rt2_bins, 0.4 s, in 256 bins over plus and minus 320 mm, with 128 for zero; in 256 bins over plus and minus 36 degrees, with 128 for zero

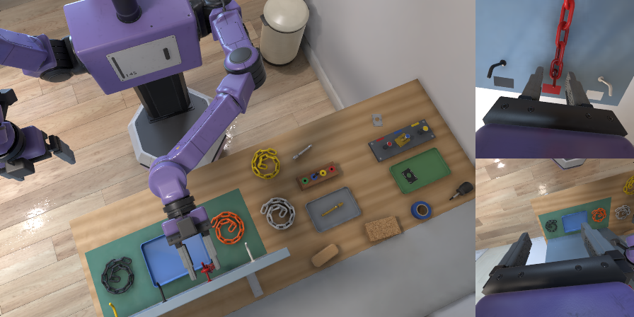R 454 -251 1292, 0 0 -100, 0 100 0, 94. L 753 -17 1204, 98 5 -21, -6 100 0, 43. Camera 770 39 1994, -27 11 -96, 34 94 1

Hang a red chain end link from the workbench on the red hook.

0 128 128 128 128 128 128 0 125 128 129 128 128 128 115
